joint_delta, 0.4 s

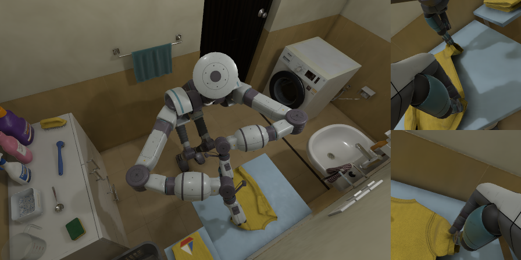R joints 118 51 -81 112 51 -74 80, 809 -166 878, 9 17 -98, 98 -21 5, 0, tips 13 50 152, 25 63 155, 8 56 78. L joints 137 19 -101 128 57 -90 110, 579 -115 865, 2 -1 -100, -100 3 -2, 0, tips 21 -49 154, 25 -69 156, 9 -56 79. Torso joints 285. Base. Camera 864 -553 2055, -48 32 -82, 48 88 6

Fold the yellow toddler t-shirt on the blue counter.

R544424477482489381479500t510515496i503484494m500500501 L470578516544449569526501t502484494i503518494m500500500 T504 B500500500
